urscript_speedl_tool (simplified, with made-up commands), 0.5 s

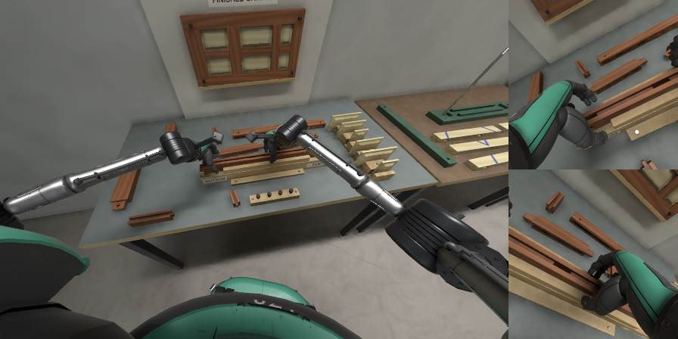R 53 471 451, -4 100 -1, -15 0 99, 42, tips 15 18 124, 24 75 126, 6 75 125, -10 40 66, -21 39 60. L -150 470 413, 26 97 4, 17 0 -99, 60, tips 15 -9 124, 23 -84 125, 7 -84 125, -10 -40 66, -21 -40 59. Base. Head 10 46. Camera 1319, -1 78 63, 100 2 0

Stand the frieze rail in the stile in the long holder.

right: speedl(in_tool([-0.023, 0.002, -0.068, -0.02, 0.00, -0.02]), a=5)
right: rq_move(143)
right: set_thumb([0.000, 0.000, 0.000])
right: set_index([0.000, 0.000, 0.000])
right: set_middle([0.000, 0.000, 0.000])
right: set_ring([0.000, 0.000, 0.000])
right: set_little([0.000, 0.000, 0.000])
left: speedl(in_tool([0.005, -0.001, -0.018, 0.00, -0.01, 0.00]), a=5)
left: rq_move(96)
left: set_thumb([0.000, 0.000, 0.000])
left: set_index([0.000, 0.000, 0.000])
left: set_middle([0.000, 0.000, 0.000])
left: set_ring([0.000, 0.000, 0.000])
left: set_little([-0.001, 0.002, 0.001])
set_base([0.000, 0.000, 0.000])
set_head([0.00, 0.00])
